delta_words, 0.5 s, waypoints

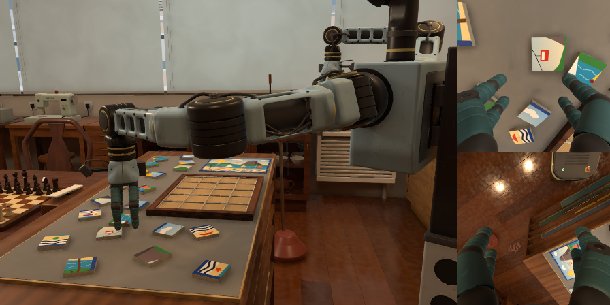R 379 132 1460, 0 100 0, -64 0 -77, 112, tips 19 -66 131, 19 66 131, -19 66 131, -19 -66 131. L -238 334 835, 0 100 0, -21 0 98, 76, tips 19 47 131, 19 -45 131, -19 -45 131, -19 46 131. Base. Camera 397, 0 22 97, 100 2 0

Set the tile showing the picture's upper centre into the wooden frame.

R right 0 tipaway 0 L left 18 up 4 away 4 ccw 33 open 1t500500500i500500500m500500500r500500500 B500500500
